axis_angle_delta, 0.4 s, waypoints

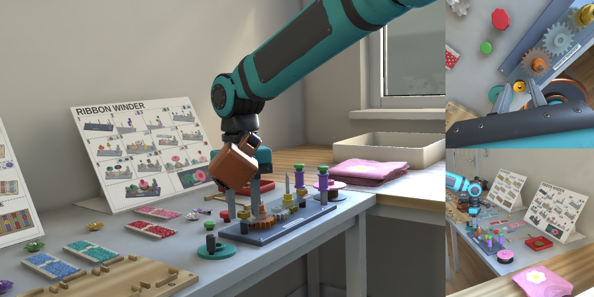R 553 -83 58, 0 0 -100, -52 -86 0, 35. Camera -60 538 311, 72 -68 -15, -69 -72 -6

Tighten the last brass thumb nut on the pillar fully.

position: 0.0 0.0 0.0; rotation: -0.47 -0.44 -0.77 0.1; gripper: 0.0
